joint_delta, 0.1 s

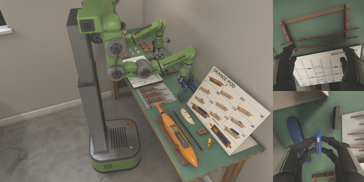R joints -7 -3 72 38 128 137 -48, 541 -138 59, 0 0 -100, -100 -6 0, 14, tips 18 -15 146, 18 15 146, -18 14 146, -18 -16 146. L joints -1 -40 94 63 70 -159 161, 418 190 103, 0 0 -100, 0 -100 0, 126, tips 18 74 147, 18 -74 147, -18 -74 147, -18 74 147. Torso joints 723. Base. Camera 68 -1234 998, 9 75 -65, 99 -14 -2

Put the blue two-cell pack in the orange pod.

R556451586487467545401486t500513495i500483492m500481491r500520492 L499499501501500500501500
